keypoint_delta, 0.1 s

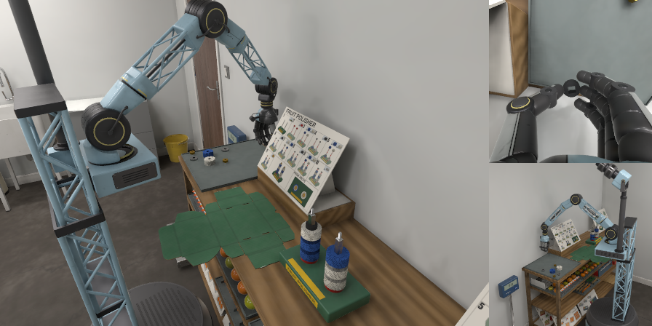R 88 612 1441, 1 100 0, -53 0 85, 28, tips 0 -24 175, 30 19 177, 0 27 179, -30 19 177. Base. Camera 740, -2 45 89, 100 5 0

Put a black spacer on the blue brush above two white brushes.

R486460467490499510507499486t500506498m500489497r500500500 B500500500
